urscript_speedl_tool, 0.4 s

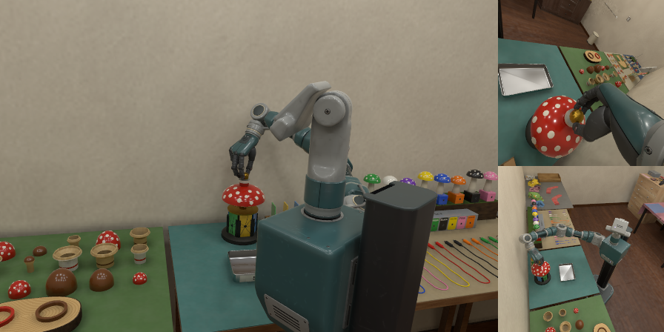R 1 411 1275, -1 100 0, -64 0 -76, 22, tips 12 25 124, 25 62 126, 6 61 125, -10 43 56, -22 42 51. Base. Camera 653, 1 29 96, 100 -5 0

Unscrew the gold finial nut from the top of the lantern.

speedl(in_tool([0.002, -0.001, -0.001, 0.00, 0.00, 0.00]), a=5)
rq_move(178)
set_thumb([-0.001, -0.019, 0.002])
set_index([0.002, 0.019, 0.002])
set_middle([0.000, 0.016, 0.001])
set_ring([0.000, 0.000, 0.000])
set_little([0.000, 0.000, 0.000])
set_base([-0.001, 0.000, -0.005])
